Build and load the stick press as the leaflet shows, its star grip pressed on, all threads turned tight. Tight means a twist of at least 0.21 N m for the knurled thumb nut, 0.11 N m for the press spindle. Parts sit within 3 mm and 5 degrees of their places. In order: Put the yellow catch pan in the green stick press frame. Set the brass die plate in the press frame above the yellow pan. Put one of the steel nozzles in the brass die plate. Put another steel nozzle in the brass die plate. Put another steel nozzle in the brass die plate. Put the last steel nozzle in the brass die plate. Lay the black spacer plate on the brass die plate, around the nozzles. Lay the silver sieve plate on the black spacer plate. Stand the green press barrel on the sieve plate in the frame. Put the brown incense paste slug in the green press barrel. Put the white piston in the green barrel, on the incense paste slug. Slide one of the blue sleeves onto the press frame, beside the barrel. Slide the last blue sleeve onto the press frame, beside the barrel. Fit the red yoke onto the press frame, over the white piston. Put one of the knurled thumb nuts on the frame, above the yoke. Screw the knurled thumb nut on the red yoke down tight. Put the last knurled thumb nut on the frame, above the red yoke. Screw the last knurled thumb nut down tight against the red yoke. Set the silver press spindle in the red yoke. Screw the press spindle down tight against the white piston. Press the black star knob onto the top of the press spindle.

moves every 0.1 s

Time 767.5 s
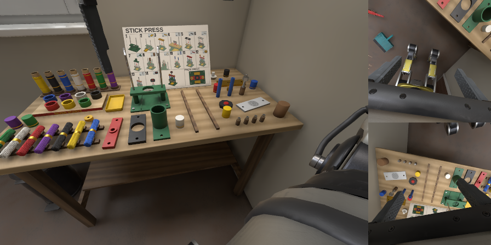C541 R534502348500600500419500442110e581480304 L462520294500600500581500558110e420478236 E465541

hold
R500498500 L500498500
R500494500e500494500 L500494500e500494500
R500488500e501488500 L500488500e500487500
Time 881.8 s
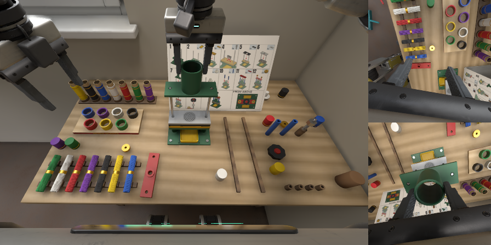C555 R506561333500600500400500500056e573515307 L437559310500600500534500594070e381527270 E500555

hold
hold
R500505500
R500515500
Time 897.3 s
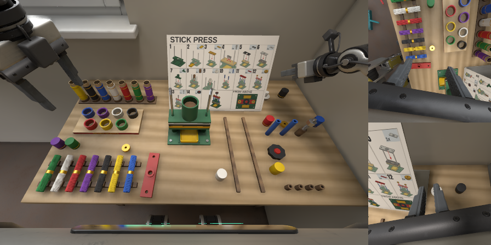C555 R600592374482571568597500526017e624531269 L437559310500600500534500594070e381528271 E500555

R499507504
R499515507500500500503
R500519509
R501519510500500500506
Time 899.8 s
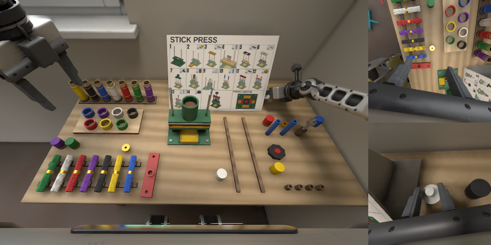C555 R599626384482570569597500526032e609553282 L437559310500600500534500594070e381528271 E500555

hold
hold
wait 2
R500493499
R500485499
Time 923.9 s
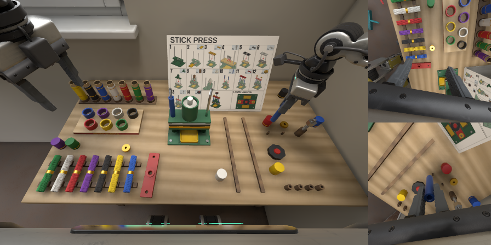C555 R580594331500600500550500586018e621525274 L437560310500600500534501594070e381528271 E500555

R452474502
R453472502
R454470502
R455468501e476482524
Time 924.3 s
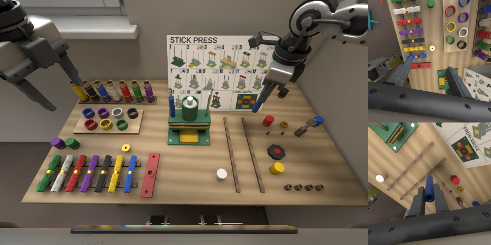C555 R559582332500600500550500586018e613521285 L437560310500600500534500594070e381528271 E500555

R456467501
R458466502
R458465502
R459465502
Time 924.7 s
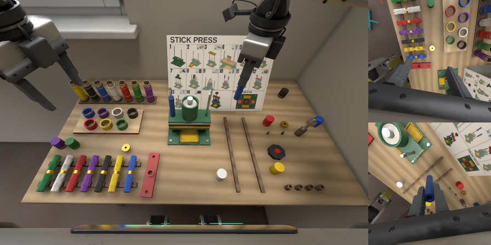C555 R539566332500600500551500586018e601513294 L437560310500600500534501594070e381528271 E500555

R461466502
R465473501
R471483501
R482497501
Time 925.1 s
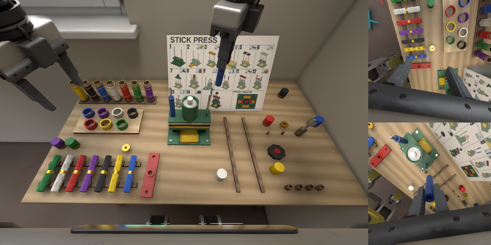C555 R524555333500600500550500586018e588507300 L437560310500600500534500594070e381528271 E500555

R490507500
R496508500
hold
hold
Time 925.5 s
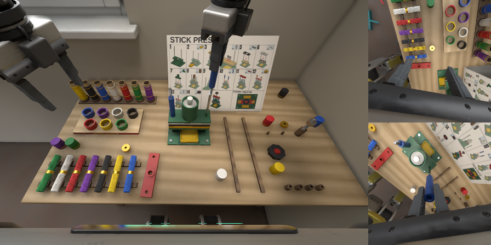C555 R521557333500600500550500586018e586507301 L437560310500600500534500594070e381528271 E500555

hold
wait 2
R500501500
R501504500
R501505499
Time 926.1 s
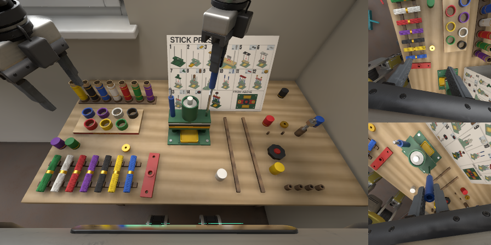C555 R522558333500600500550500586018e586508301 L437560310500600500534500594070e381528271 E500555

R500505499
R500505500
R500505500
R500504500
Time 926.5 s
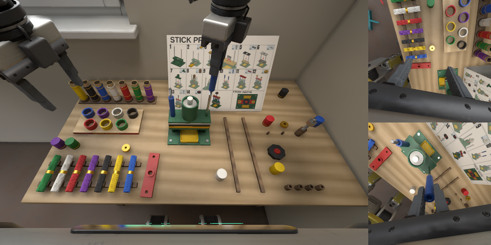C555 R522560333500600500550500586018e587509301 L437560310500600500534500594070e381528271 E500555

R500504500
hold
hold
hold
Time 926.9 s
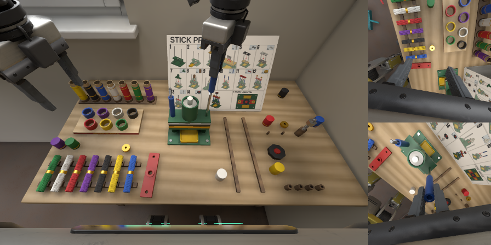C555 R522561333500600500550500586018e587509302 L437560310500600500534500594070e381528271 E500555

R500507500e500500500
R500516500e500504501
R499526500e501510502
R500533500
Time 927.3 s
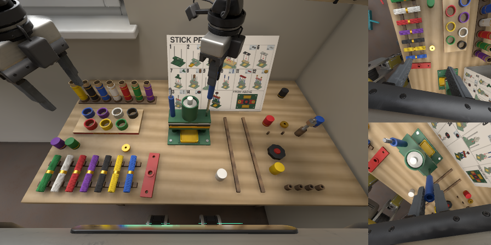C555 R521570333500600500550500586018e587512302 L437560310500600500534500594070e381528271 E500555

R500536500
R500536500
R500533500
R500529499
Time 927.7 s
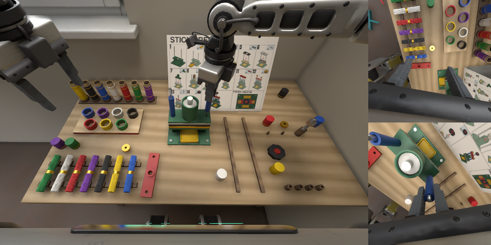C555 R522586333500600500550500586018e587519303 L437560310500600500534500594070e381528271 E500555

R500522499
R500515500
R500507500
hold
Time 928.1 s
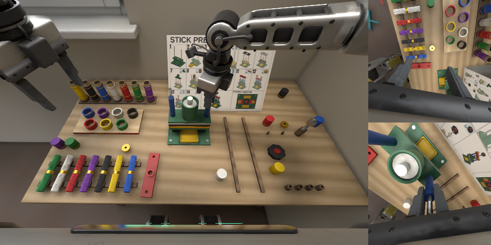C555 R522591333500600500550500586018e586523304 L437560310500600500534500594070e381528271 E500555

R500500500
hold
R500500500500500500512
hold
hold
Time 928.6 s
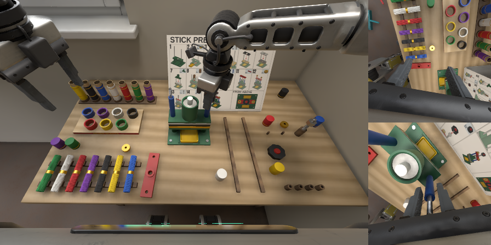C555 R522591333500600500550500586030e586523304 L437560310500600500534500594070e381528271 E500555

hold
R500498500
R500489500
R500478500
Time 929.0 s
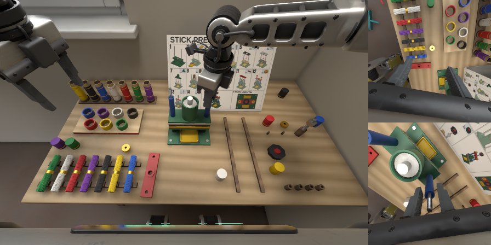C555 R522588333500600500550500586030e587522304 L437560310500600500534500594070e381528271 E500555

R500465500
R500458500
R498461498500502500500
R495470496500504500503
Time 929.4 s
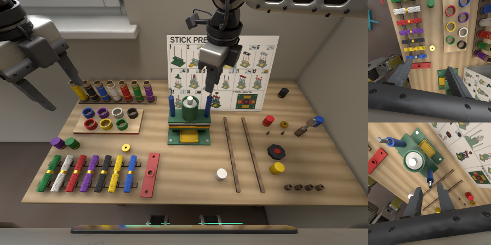C555 R521571332500600500552500585030e587515303 L437560310500600500534500594070e381528271 E500555

R488487489500506500500e492488501
R479502482500508500500
R472516476499512500500
R468525472499516500506
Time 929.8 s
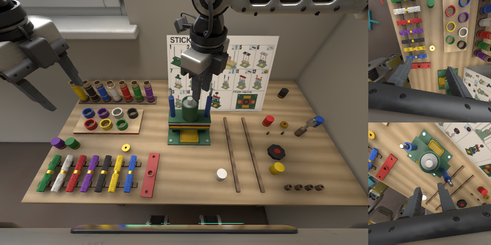C555 R511574323500600500565500576039e582512304 L437560310500600500534500594070e381528271 E500555

R466528469500518500500
R465527468500520500503
R464525468500521500500
R464523468500521500504
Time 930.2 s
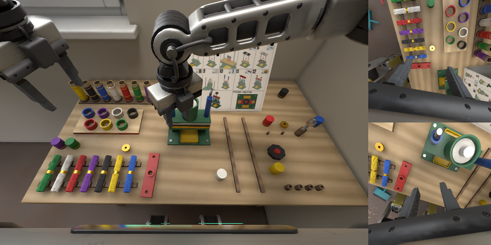C555 R495586309501600500585500553046e568516308 L437560310500600500534501594070e381528271 E500555

R463521468500521501500
R463522468500521501503
R466526469500521500500
R469532472500520500503
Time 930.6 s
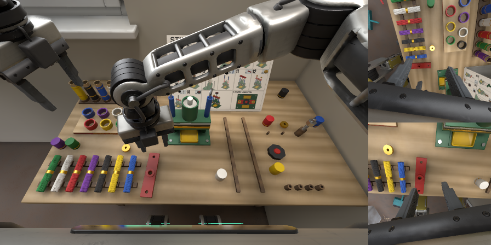C555 R480597295501600500597500524052e550521309 L437560310500600500534500594070e381528271 E500555

R476539479500519501500
R483545485500518501500
R490546491500516500500e482525495
R494541495500513500500
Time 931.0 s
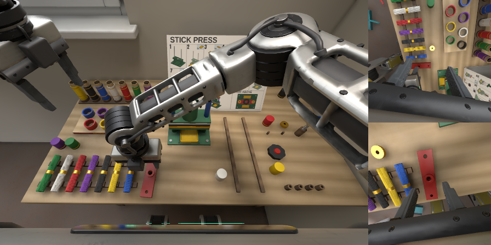C555 R473616289500600500600500499052e538532307 L437559310500600500534500594070e381528271 E500555

R498531498500508501500
R500521500500504501503
R500511500500502500500
hold
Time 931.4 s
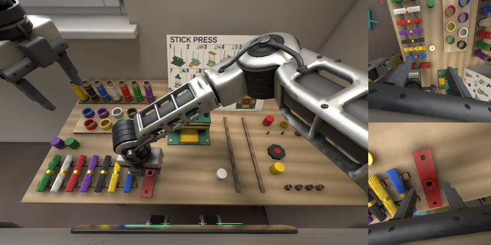C555 R473624289500600500600500492055e536538306 L437559310500600500534500594070e381528271 E500555

hold
hold
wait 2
R500510500
R500520500e501516497
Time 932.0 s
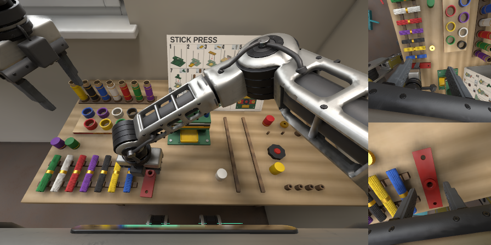C555 R473626289500600500600500492055e536540306 L437559310500600500534500594070e381528271 E500555

R500522499e501524495
R501519500e502519496
R500511500e501508498
R500504500e500503499
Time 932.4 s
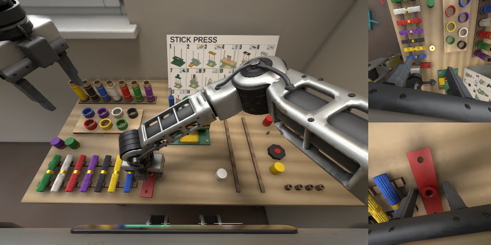C555 R473633289500600500600500492055e536547304 L436559310500600500534501594070e381528271 E500555

hold
hold
R500500501500500500465
hold
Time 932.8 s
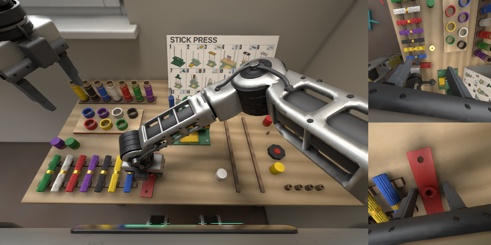C555 R473634289500600500600500492041e536548304 L437560310500600500534500594070e381528271 E500555

hold
hold
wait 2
R500489500500498500500
R501476502500494500500
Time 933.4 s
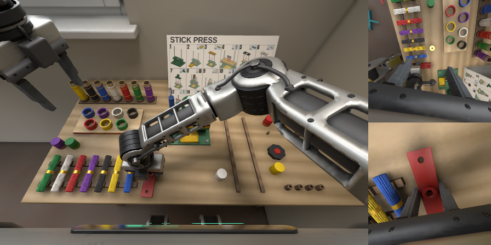C555 R473632289500600500600500494038e536547304 L437560310500600500534500594070e381528271 E500555

R504462506500486500500
R509452511500480500500
R513449517500476500500
R515451520500473500500
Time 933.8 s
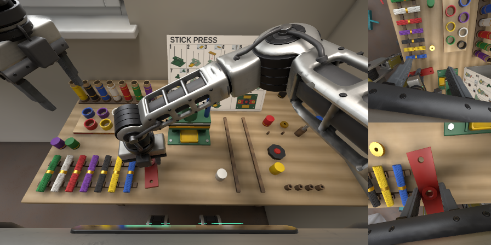C555 R476613293500600500598500522038e543534308 L437560310500600500534500594070e381528271 E500555

R517453522500471500500
R518456523500471500500
R518458524500471500500
R519460525500471500500
